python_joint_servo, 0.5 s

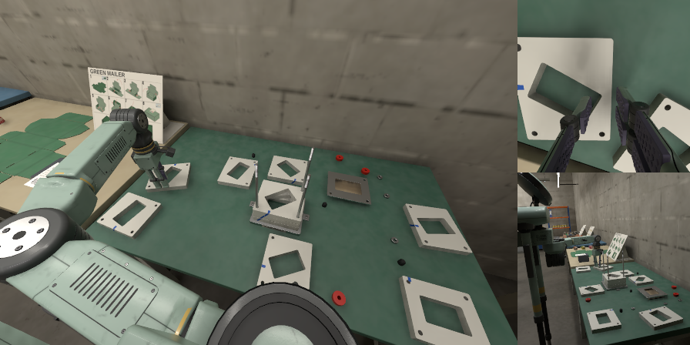R joints -92 96 92 74 83 90 84, 584 503 52, 0 0 -100, -91 -41 0, 31. Torso joints 599. Base. Camera 234 23 570, 67 20 -71, 28 -96 0
arm.servo_j([-1.598, 1.679, 1.606, 1.288, 1.455, 1.564, 1.462])
arm.gripper.move(0.031)
torso.move(0.599)
base.move(0.000, 0.000, 0.000)

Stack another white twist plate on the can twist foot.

arm.servo_j([-1.600, 1.672, 1.617, 1.294, 1.467, 1.552, 1.465])
